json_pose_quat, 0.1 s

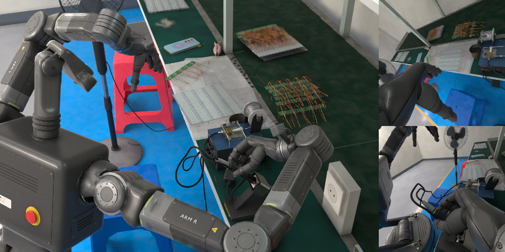R 354 -397 151, -52 50 -69, 65 76 6, 18, tips 16 29 124, 21 62 125, 5 61 125, -12 59 121, -28 57 109. L 430 -75 291, 0 0 -100, -100 0 0, 96, tips 15 12 123, 21 -106 124, 4 -106 125, -13 -107 122, -28 -104 102. Camera -507 -830 999, 67 44 -59, 53 -85 -4
{"right": {"position": [0.354, -0.397, 0.151], "rotation": [0.360, -0.309, -0.866, -0.161], "gripper": 0.018, "thumb": [0.016, 0.029, 0.124], "index": [0.021, 0.062, 0.125], "middle": [0.005, 0.061, 0.125], "ring": [-0.012, 0.059, 0.121], "little": [-0.028, 0.057, 0.109]}, "left": {"position": [0.430, -0.075, 0.291], "rotation": [0.001, -0.707, 0.707, 0.001], "gripper": 0.096, "thumb": [0.015, 0.012, 0.123], "index": [0.021, -0.106, 0.124], "middle": [0.004, -0.106, 0.125], "ring": [-0.013, -0.107, 0.122], "little": [-0.028, -0.104, 0.102]}}

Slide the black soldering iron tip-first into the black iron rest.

{"right": {"position": [0.356, -0.400, 0.147], "rotation": [0.359, -0.309, -0.866, -0.161], "gripper": 0.003, "thumb": [0.014, 0.055, 0.115], "index": [0.020, 0.049, 0.121], "middle": [0.004, 0.053, 0.122], "ring": [-0.012, 0.056, 0.120], "little": [-0.027, 0.058, 0.109]}, "left": {"position": [0.430, -0.074, 0.291]}}
